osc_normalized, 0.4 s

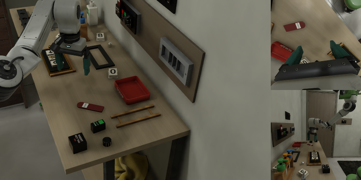R 740 153 928, 1 -1 -100, -94 35 -1, 94. Base. Camera 835 -818 1590, 11 78 -62, 99 -10 5

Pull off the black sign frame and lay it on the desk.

[-0.267, 0.550, -0.051, -0.007, 0.004, 0.465, -1.00, 0.000, 0.000, 0.000]
